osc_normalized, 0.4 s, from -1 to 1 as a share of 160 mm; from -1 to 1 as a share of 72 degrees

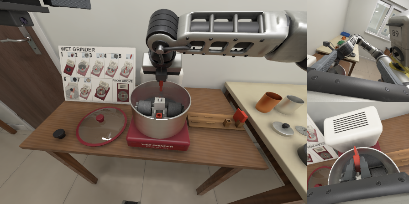R 506 3 225, 57 -2 -82, -2 -100 1, 13. L 344 164 451, -4 -100 -7, -99 3 12, 110. Base. Head 4 42. Camera 123 7 447, 74 5 -67, 7 -100 0

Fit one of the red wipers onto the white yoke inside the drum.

[0.004, 0.012, -0.133, 0.000, 0.000, 0.000, 1.00, 0.000, 0.000, 0.000, 0.000, 0.000, 0.000, -1.00, 0.000, 0.000, 0.000, 0.000, 0.000]
